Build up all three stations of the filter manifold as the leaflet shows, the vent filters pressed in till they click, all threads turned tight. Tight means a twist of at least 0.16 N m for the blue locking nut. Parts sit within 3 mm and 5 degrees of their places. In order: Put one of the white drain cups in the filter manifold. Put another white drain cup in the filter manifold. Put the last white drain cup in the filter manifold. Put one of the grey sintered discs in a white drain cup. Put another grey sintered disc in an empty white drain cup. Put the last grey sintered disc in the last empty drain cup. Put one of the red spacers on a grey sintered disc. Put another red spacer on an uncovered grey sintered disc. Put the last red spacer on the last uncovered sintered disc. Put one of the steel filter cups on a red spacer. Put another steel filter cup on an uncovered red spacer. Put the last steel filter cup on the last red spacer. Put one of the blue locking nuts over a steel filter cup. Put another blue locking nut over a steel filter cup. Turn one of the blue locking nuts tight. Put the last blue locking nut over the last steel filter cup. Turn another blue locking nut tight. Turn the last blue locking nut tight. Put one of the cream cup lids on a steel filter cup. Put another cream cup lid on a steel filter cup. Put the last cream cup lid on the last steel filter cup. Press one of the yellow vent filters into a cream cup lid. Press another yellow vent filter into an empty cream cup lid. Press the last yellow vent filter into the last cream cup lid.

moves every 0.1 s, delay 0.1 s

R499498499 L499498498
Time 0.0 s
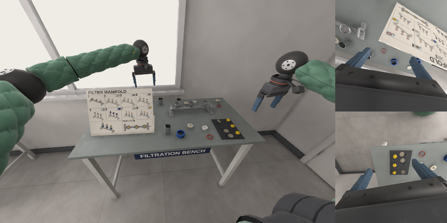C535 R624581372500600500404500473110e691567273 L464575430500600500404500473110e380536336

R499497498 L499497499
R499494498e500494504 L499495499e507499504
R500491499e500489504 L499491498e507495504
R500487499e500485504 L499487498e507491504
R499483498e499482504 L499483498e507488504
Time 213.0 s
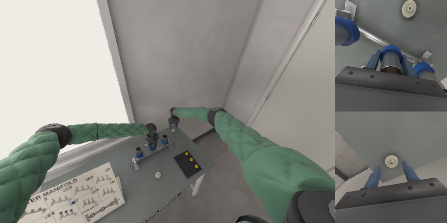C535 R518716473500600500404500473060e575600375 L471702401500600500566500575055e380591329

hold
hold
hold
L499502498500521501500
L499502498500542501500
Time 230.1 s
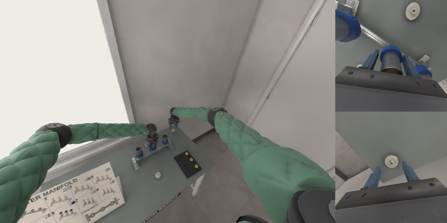C535 R518716473500600500404500473060e575599375 L471703400500600500546500589065e381592329

L499498498500523500500
L499498498500543500500
L499498498500552500500e510495507
L499498498500554500500
L499498498500557500490
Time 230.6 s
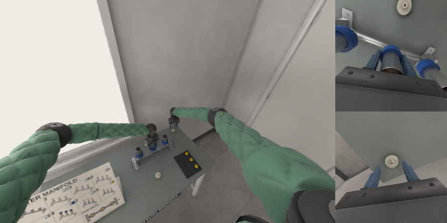C535 R518716473500600500404500473060e575599374 L471703400500600500581500558055e381589330

L499498498500556500500
L499498498500555500500
L499498498500556500500e510497506
L499498498500556500500
L499498498500555500500
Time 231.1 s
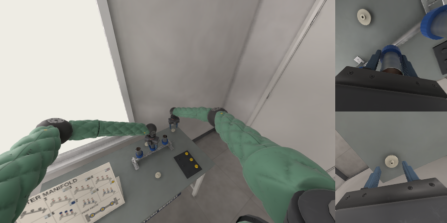C535 R518716473500600500404500473060e575599374 L471703400500600500586500448055e383584333

L498498498500555500500
L498498498500556501500
L498498498500555501500e510499505
L498498498500555501500
L498497499500555501500
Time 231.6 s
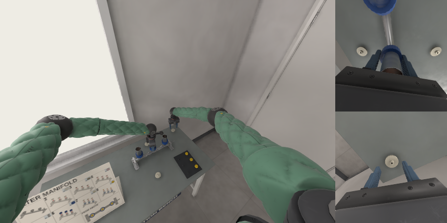C535 R518716473500600500404500473060e575599374 L471703400500600500509500400055e384582334

L498497499500556501500
L498497499500555501500
L498497499500556501500e509500504
L498497499500556500500
L498497499500555501500
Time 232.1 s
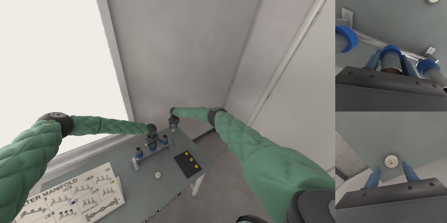C535 R518716473500600500404500473060e575599374 L471703400500600500418500443055e385579335

L498497499500555501500
L499497499500556501500e508501503
L499497499500553501500
L499497499500548500500
L499497499500540500500
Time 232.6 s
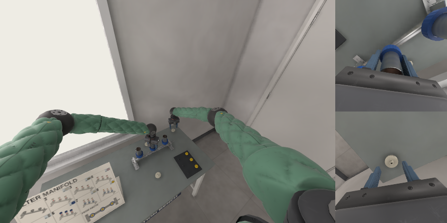C535 R518716473500600500404500473060e575599374 L471703400500600500408500539056e386577336

L499498499500525501500
hold
L499498498500505500500
hold
hold
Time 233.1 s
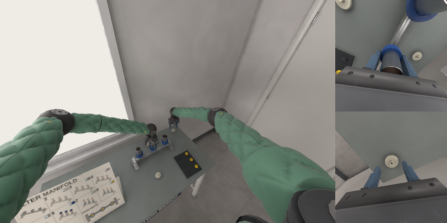C535 R518716473500600500404500473060e575599374 L471703400500600500427500568055e386577336

L499497498500503500512
hold
hold
L499495498
L500490499
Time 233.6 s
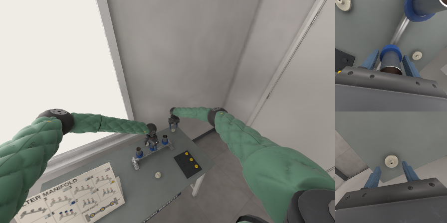C535 R518716473500600500404500473060e575599374 L470702400500600500428500570067e386576336

L500482499e503494502
L500469498
L499458499
L498459500500499500500
L495467503500497500493
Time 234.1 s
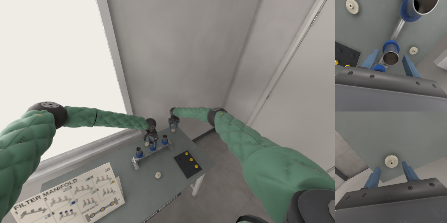C535 R518716473500600500404500473060e575600374 L470688401500600500429500570067e383568336

L487475515500493500500
L478483529500489500500
L471493537500487500500e507509503
L469501539500486500500
R500497498 L473517534500485500500
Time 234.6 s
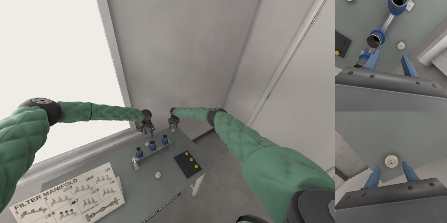C535 R518716473500600500404500473060e574600374 L460680414500600500417500556060e381563335

L478534526501485500500
L486544516501486500500
L492550509501486500500
L496549503501486500500
L499544500501487501500
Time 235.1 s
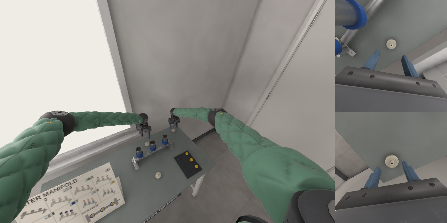C535 R518716473500600500404500473060e575600374 L452701426500600499405500531060e387578336

L499533498501491501500
L500522498501494500500e520525502
L499512498501496500500e516517502
L500505498
hold
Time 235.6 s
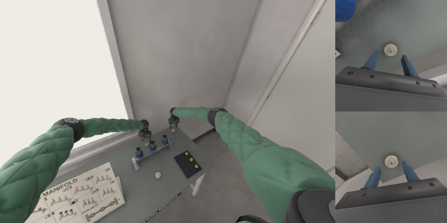C535 R518716473500600500404500473060e575599374 L451715426499600500402500518060e393588336

hold
L499499498
hold
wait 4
R498496498
hold
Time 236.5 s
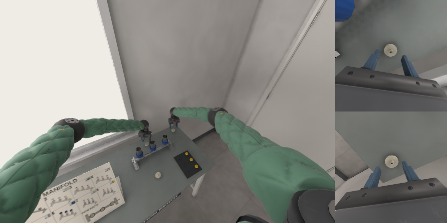C535 R518716473500600500404500473060e575599374 L451716426499600500402499518060e393589336

hold
hold
L500504499
L501510500
L501516499
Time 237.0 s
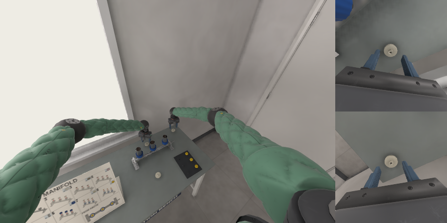C535 R517715473500600500404500473060e575599374 L452717426499600500402499518060e394590336

L500517499
L500514498
L500508499500500500460
L499502499500500500460
L499499498500501500460
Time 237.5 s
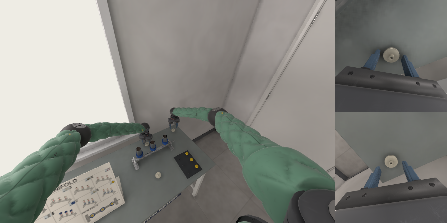C535 R517715473500600500404500473060e575599374 L452725426500600500402500518058e398596335

L499498498501501500460
L500498499501500500490
L500498499500500500490
L500498499500500500490
hold
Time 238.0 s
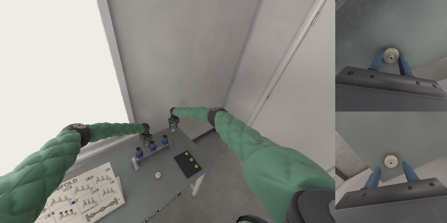C535 R517715473500600500404500473060e575599374 L452725426499600500402500519041e398596336

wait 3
L499490498500499500500
L499480498500498500500
L500465499500495500500
L501452498500491500500
L502444495500489500500
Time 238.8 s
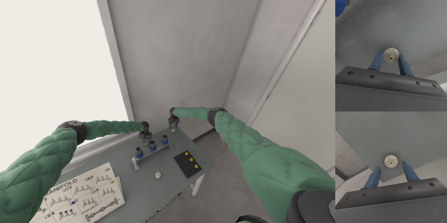C535 R517715473500600500404500473060e575599374 L452717426499600500401499515041e394591336

L504445491500489499500e491471503
L509446486499489499500
L513448481499489500500
L519456473500489500500
L524464466500489500500
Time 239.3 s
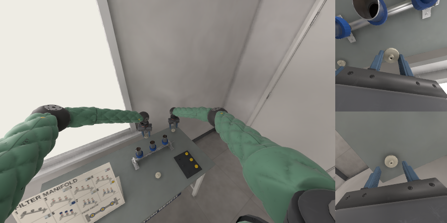C535 R518715473500600500404500473060e575599374 L457686419500600500400500492041e382565335

L526474462499490500500
L526482462499491500500e505490503
L520493471500493500500
L514501480500495500500
L507504489499497500500
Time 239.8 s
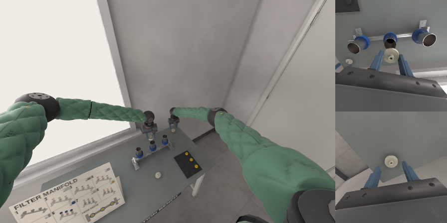C535 R517716473500600500404500473060e575600375 L470677402500600501403500475041e382558336

L502504495
hold
hold
hold
hold
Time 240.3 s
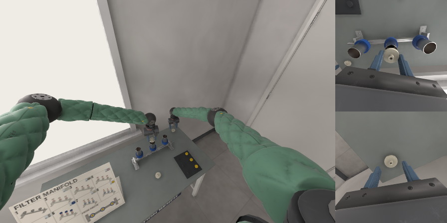C535 R517716473500600500404500473060e575599374 L471679400500600499404499473041e382559335

hold
hold
hold
R499503498 L499505499
R499509498 L499511499501499499500
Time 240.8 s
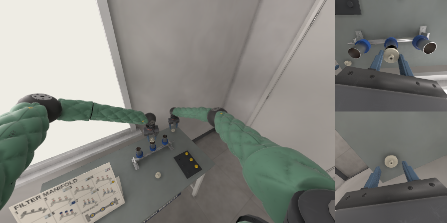C535 R517716473500600500404500473060e574600374 L471679401499600500404499474041e382559336

R500515497 L499513498
R501517498 L498510498
R500512498 L499507499
R500507497500500500460 L500505499
R500500498501500500460 L500503498
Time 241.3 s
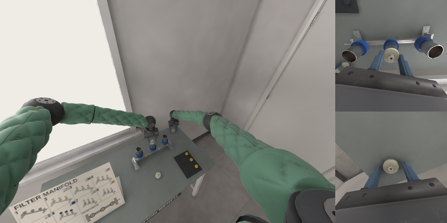C535 R518725473500600500404500473060e569606373 L471685401500600500404500473041e383563336

R500497497501501500460
R500496498500501500460
R500497498500500500490 L499501498
R499497498500500500490
R499497498500500499490
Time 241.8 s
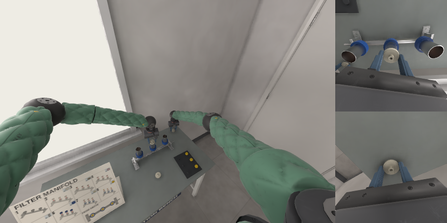C535 R518725473499600500403499474041e568607373 L471685401500600500404500473041e383563336

hold
hold
hold
hold
R500489497 L500500498500500500513
R499480495e494494502
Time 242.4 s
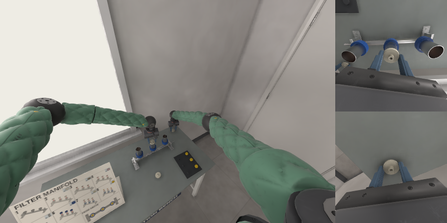C535 R517725473500600499403500474041e568607373 L471685401500600500404500473041e383563336

R496468489501500500500e509482506 L499499498
R491459478e521476506 L499496498
R488455467e525475504 L499489498
R485458460e522478502 L500484497500500500506
R483461457e516480502 L500482494
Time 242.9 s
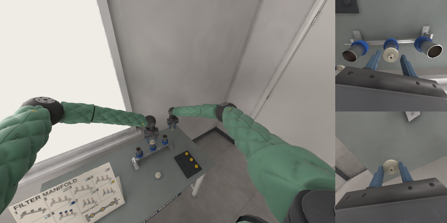C535 R513707461500600501403500474041e585592375 L471683400500600500404500473060e382562335

R483465457e512483501 L502486488
R482466456e511485500 L505500478
R482467455499499500500e511486499 L509516467
R483468456e507487500 L510525461
R482467455e506486500 L511529457
